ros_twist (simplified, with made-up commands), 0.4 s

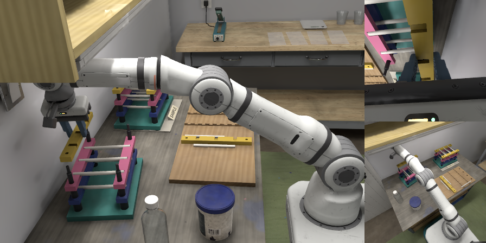R 758 28 196, 4 -35 -94, 99 13 0, 28. Base. Camera 307 855 706, 16 -86 -49, -99 -15 -6

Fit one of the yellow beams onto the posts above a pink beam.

twist: {linear: {x: 0.004, y: 0.026, z: -0.007}, angular: {x: 0.00, y: 0.00, z: 0.02}}
gripper: {position: 0.000}
cmd_vel: {linear: {x: 0.000, y: 0.000}, angular: {z: 0.000}}
